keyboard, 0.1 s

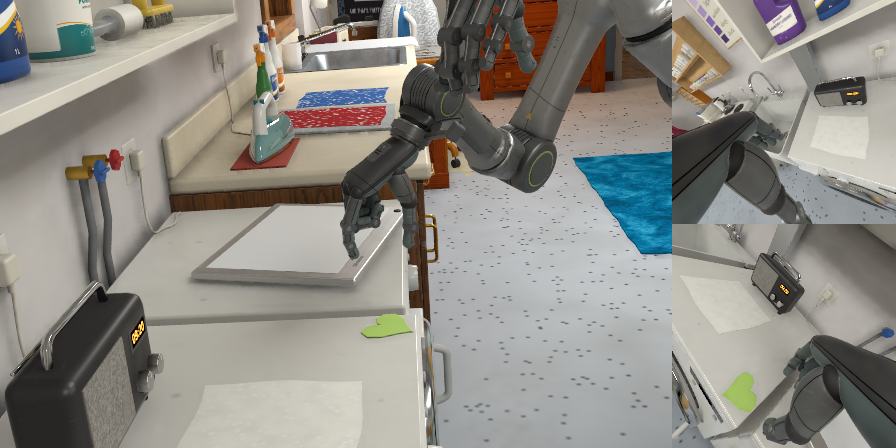R 32 441 1208, 2 100 0, -95 1 -31, 48, tips 18 10 148, 18 100 149, 7 52 88, -12 48 79, -25 46 71. L 157 141 915, 0 100 0, 76 0 65, 114, tips 18 13 147, 25 -124 148, 5 -124 149, -15 -125 145, -33 -123 122. Camera 563, -3 32 95, 100 8 0

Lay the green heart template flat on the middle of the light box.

R> d1 f11 s11 e1 x1
